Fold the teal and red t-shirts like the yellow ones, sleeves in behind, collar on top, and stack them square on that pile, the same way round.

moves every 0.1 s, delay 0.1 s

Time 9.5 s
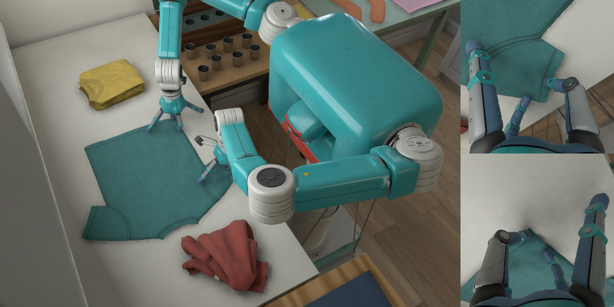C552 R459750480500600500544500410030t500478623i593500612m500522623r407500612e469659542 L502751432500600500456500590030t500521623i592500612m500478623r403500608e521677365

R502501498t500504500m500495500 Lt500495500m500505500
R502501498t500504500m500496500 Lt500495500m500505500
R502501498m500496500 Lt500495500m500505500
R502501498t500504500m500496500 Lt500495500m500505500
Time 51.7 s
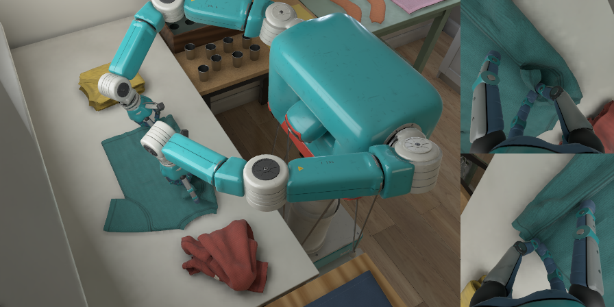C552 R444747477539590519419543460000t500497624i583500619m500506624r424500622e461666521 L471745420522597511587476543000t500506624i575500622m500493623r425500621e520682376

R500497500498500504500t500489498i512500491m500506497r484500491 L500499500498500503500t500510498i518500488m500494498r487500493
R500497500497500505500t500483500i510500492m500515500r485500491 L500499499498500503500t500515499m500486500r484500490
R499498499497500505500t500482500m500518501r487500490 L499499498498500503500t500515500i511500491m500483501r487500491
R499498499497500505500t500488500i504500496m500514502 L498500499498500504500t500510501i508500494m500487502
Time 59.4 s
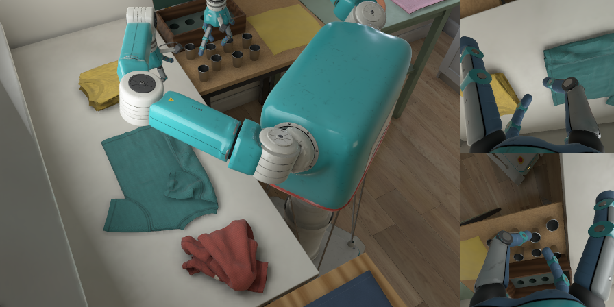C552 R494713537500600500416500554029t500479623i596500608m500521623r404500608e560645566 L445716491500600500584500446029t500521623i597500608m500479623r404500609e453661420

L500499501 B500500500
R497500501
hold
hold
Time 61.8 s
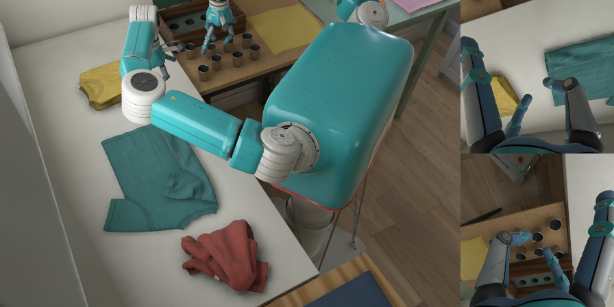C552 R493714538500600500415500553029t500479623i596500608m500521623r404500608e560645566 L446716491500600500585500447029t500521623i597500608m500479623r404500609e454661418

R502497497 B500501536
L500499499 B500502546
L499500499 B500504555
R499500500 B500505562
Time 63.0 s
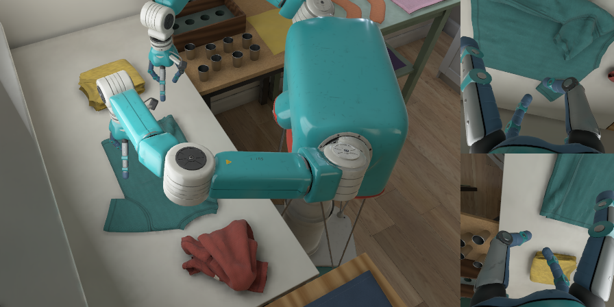C552 R453713485500600500400500499029t500479623i596500608m500521623r404500608e493645545 L439715420500600500600500501029t500521623i597500608m500479623r404500609e484661364

B499530544
B499532533
B498534526
R502498500 L501498500 B498536511
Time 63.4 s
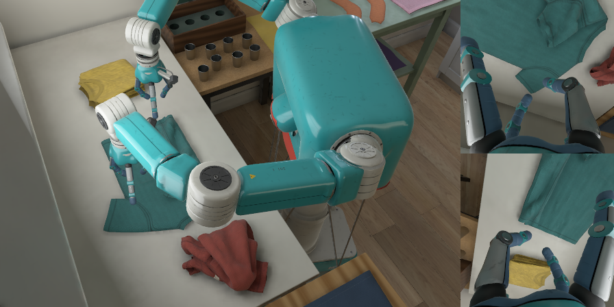C552 R448713472500600500401500487029t500479623i596500608m500521623r404500608e480645536 L441716405500600500599500513029t500521623i597500608m500479623r404500609e493661355

B497536505
B497537501
B497537503
B496537505
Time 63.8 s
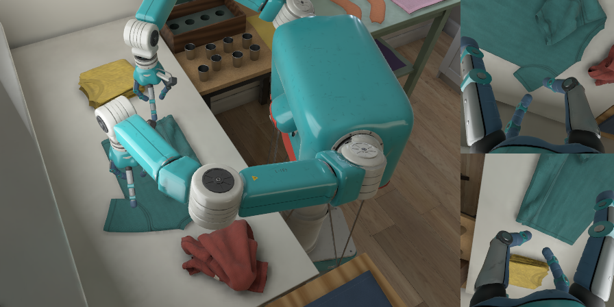C552 R447713471500600500401500486029t500479623i596500608m500521623r404500608e479645535 L441716405500600500599500514029t500521623i597500608m500479623r404500609e494661354

L500499500 B496537507
B496537511
B497537511
B497538512
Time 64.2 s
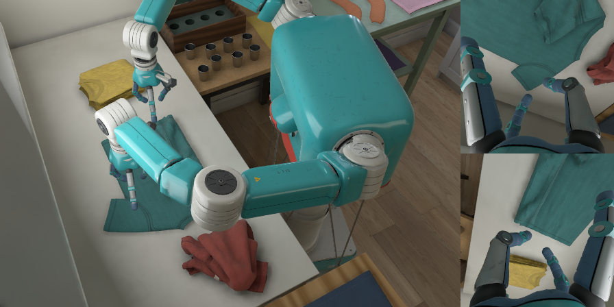C552 R446713468500600500401500483029t500479623i596500608m500521623r404500608e476645533 L442716402500600500599500516029t500521623i597500608m500479623r404500609e496661353

B496539508
B496539508
B496539515
B496540514
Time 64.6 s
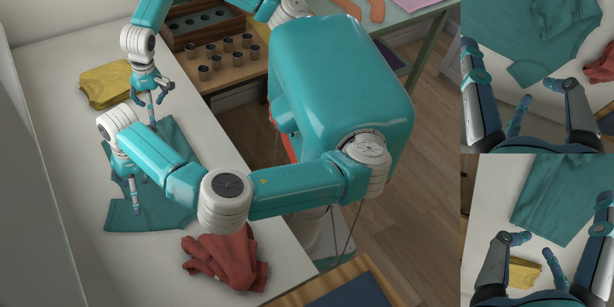C552 R445713464500600500402500480029t500479623i596500608m500521623r404500608e473645531 L443715398500600500598500519029t500521623i597500608m500479623r404500609e499661351

B496540515
B497541518
B497542515
B496543508
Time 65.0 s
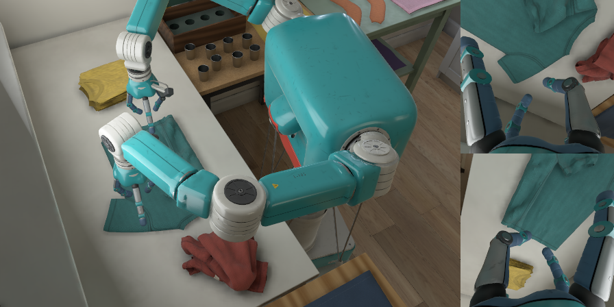C552 R444713457500600500403500474029t500479623i596500608m500521623r404500608e468645525 L445716390500600500597500525029t500521623i597500608m500479623r404500609e504661347

B496544510
B496544519
B496545518
B496546516
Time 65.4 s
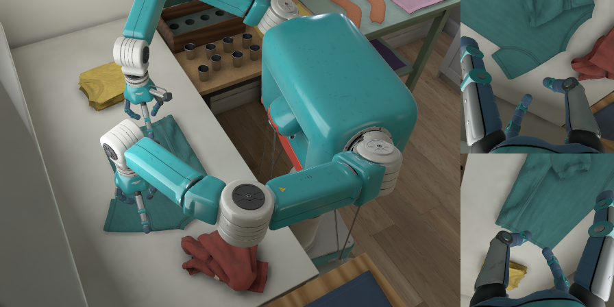C552 R443713452500600500404500470029t500479623i596500608m500521623r404500608e464645521 L447716386500600500596500529029t500521623i597500608m500479623r404500609e507661345

B496546517
L502498499 B496548515
B495548515
B495549516
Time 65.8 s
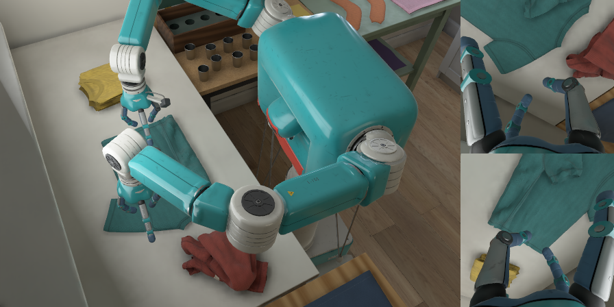C552 R442713447500600500406500466029t500479623i596500608m500521623r404500608e460645517 L449716381500600500594500534029t500521623i597500608m500479623r404500609e511661343

B495549519
B496550517
B496551511
B496553506
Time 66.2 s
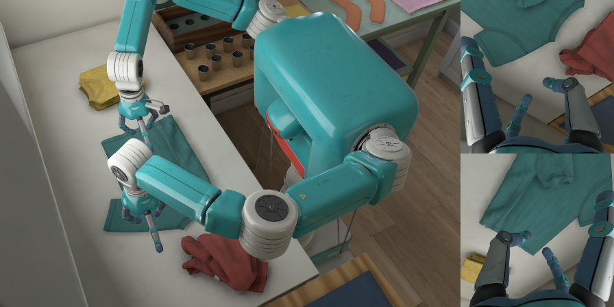C552 R441713440500600500408500460029t500479623i596500608m500521623r404500608e455645511 L453716374500600500592500539029t500521623i597500608m500479623r404500609e517661340

B495553507
B495553512
B496553518
R501499499 B496553517
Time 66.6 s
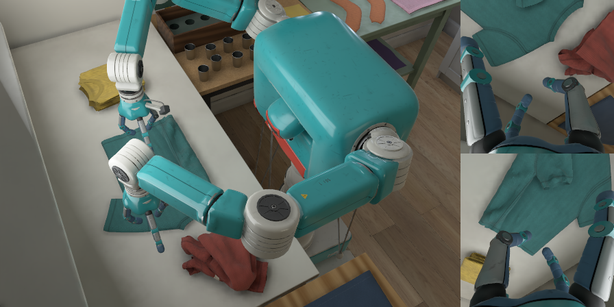C552 R442713438500600500409500458029t500479623i596500608m500521623r404500608e454645508 L455715372500600500591500542029t500521623i597500608m500479623r404500609e520661339

B497554504
B498555503
B498554505
hold
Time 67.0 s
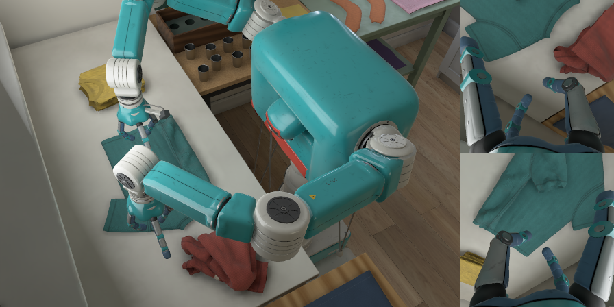C552 R442713435500600500410500457029t500479623i596500608m500521623r404500608e453645507 L456716370500600500590500543029t500521623i597500608m500479623r404500609e521661339

hold
R501498502
hold
hold
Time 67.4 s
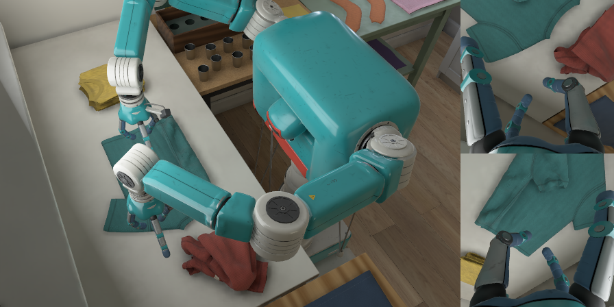C552 R442713436500600500410500457029t500479623i596500608m500521623r404500608e453645507 L456716371500600500591500542029t500521623i597500608m500479623r404500609e521661339

hold
hold
L501498501
hold
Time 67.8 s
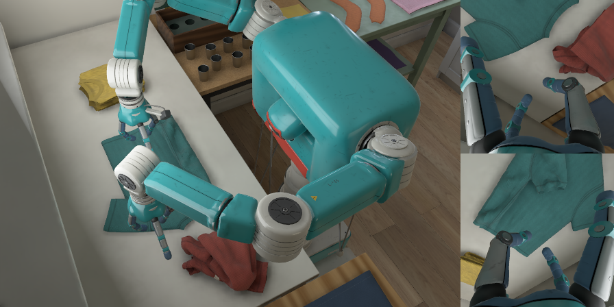C552 R442713436500600500410500457029t500479623i596500608m500521623r404500608e453645507 L456716371500600500590500543029t500521623i597500608m500479623r404500609e522661339

hold
hold
B500500500
hold
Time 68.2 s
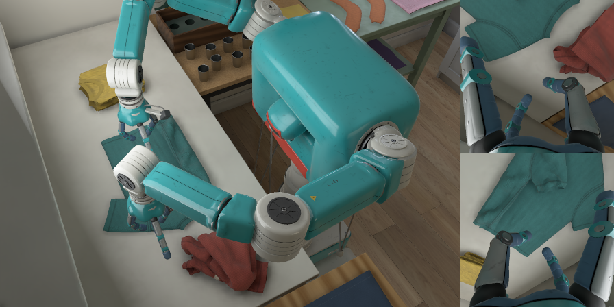C552 R442713436500600500410500457029t500479623i596500608m500521623r404500608e453645507 L456716371500600500591500542029t500521623i597500608m500479623r404500609e521661339

hold
hold
hold
hold
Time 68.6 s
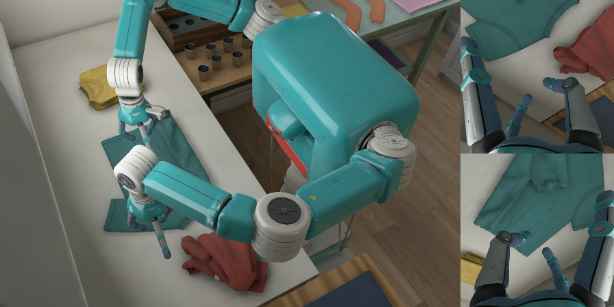C552 R442713436500600500410500457029t500479623i596500608m500521623r404500608e453645507 L456716371500600500590500543029t500521623i597500608m500479623r404500609e521661339

hold
hold
hold
hold
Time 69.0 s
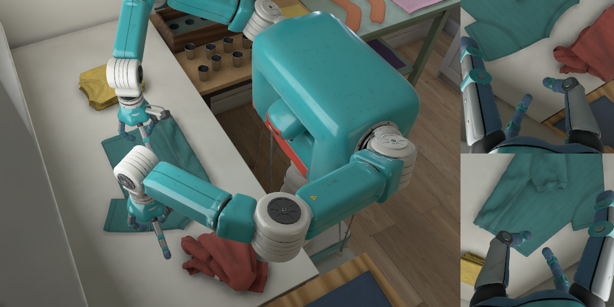C552 R442713436500600500410500457029t500479623i596500608m500521623r404500608e453645507 L456716371500600500590500543029t500521623i597500608m500479623r404500609e522661339

hold
hold
hold
hold
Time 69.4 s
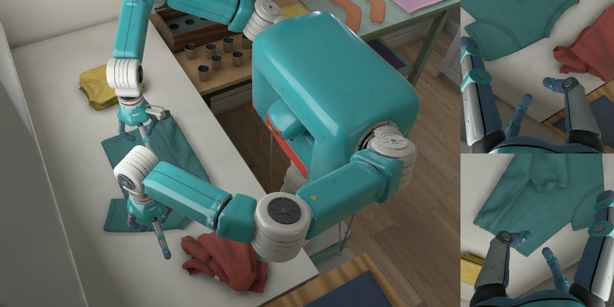C552 R442713436500600500410500457029t500479623i596500608m500521623r404500608e453645507 L456716371500600500590500543029t500521623i597500608m500479623r404500609e522661339

hold
B497500504
B487500515
B474499532
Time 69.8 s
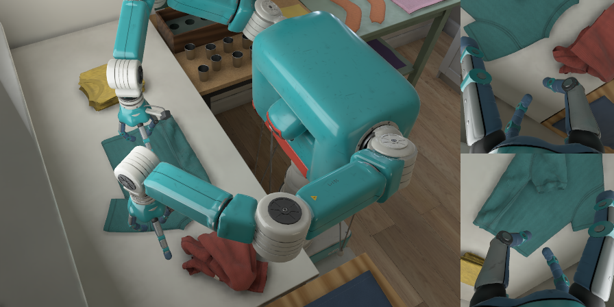C552 R444714435501600500410500456029t500479623i596500608m500521623r404500608e455645507 L458716370500600500590500544029t500521623i597500608m500479623r404500609e525661340

R504496501 L505496501 B463499551
B454499564
B448499576
R501499500 L501499500 B448500582
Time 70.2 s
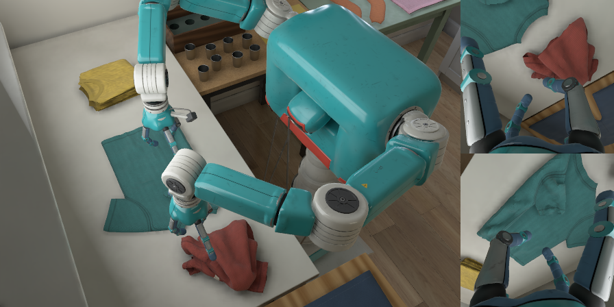C552 R464713430500600500417500444029t500479623i596500608m500521623r404500608e464645502 L487716368500600500583500556029t500521623i597500608m500479623r404500609e557661346

B451502581
R500500499 B457503577
B466505569
B479507554
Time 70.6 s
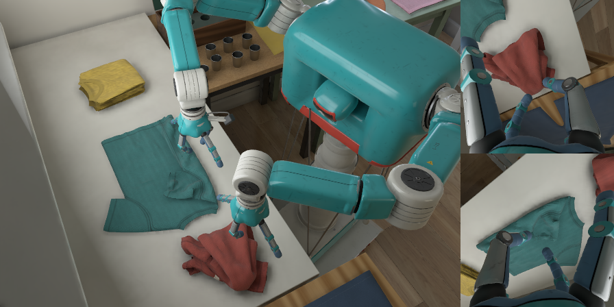C552 R484713425500600500426500433029t500479623i596500608m500521623r404500608e474645496 L516715367500600500574500567029t500521623i597500608m500479623r404500609e588661355

R498500500 B492508540
R498500499
L499500499
R499498504 L499497504
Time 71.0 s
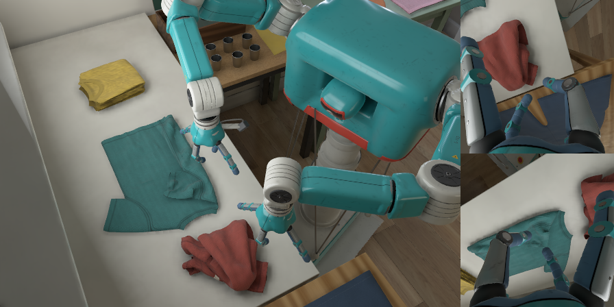C552 R488714419500600500431500428029t500479623i596500608m500521623r404500608e474645490 L525716363500600500569500572029t500521623i597500608m500479623r404500609e597662357

hold
hold
hold
hold
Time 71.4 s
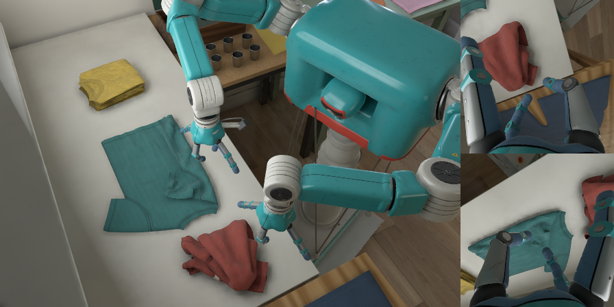C552 R488713419500600500431500428029t500479623i596500608m500521623r404500608e474645490 L525716364500600500569500572029t500521623i597500608m500479623r404500609e597661357

hold
hold
B500500499
B500500494
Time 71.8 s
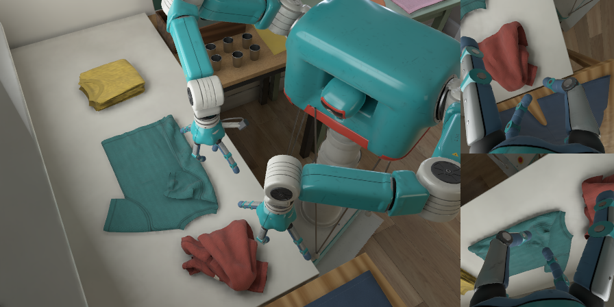C552 R489713420500600500431500428029t500479623i596500608m500521623r404500608e474645491 L525716364500600500569500572029t500521623i597500608m500479623r404500609e598661358

B502500486
B503500474
R499500501 L499499501 B503499464
L500498502 B502498457
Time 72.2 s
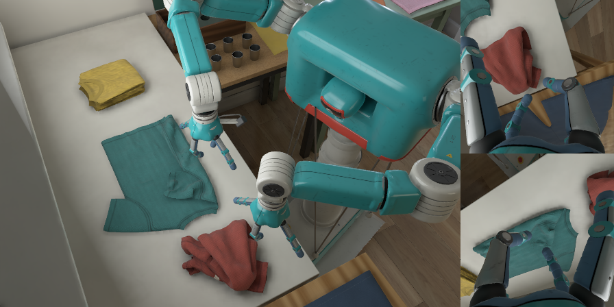C552 R486713426500600500426500432029t500479623i596500608m500521623r404500608e476645498 L519716368500600500574500568029t500521623i597500608m500479623r404500609e590661357

B501497452
R500498501 L500499501 B501495447
B501493441
B501491435
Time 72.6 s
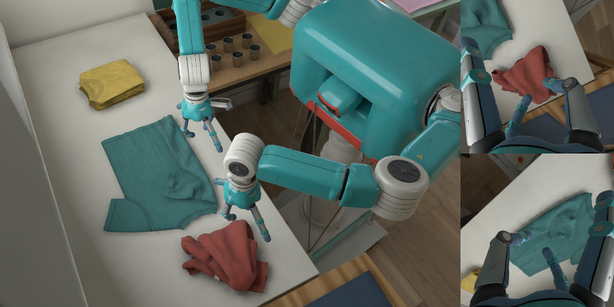C552 R480713444500600500416500445029t500479623i596500608m500521623r404500608e482645516 L503716382500600500584500554029t500521623i597500608m500479623r404500609e571661359

R500499501 B501488432
B500485431
L499499501 B500482429
B500480425
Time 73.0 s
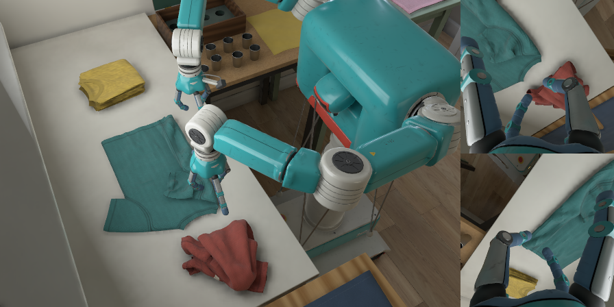C552 R476713470500600500406500465029t500479623i596500608m500521623r404500608e494645540 L484716404500600500594500534029t500521623i597500608m500479623r404500609e546661366

B500477426
B500473426
B501470425
R500499501 B502468425
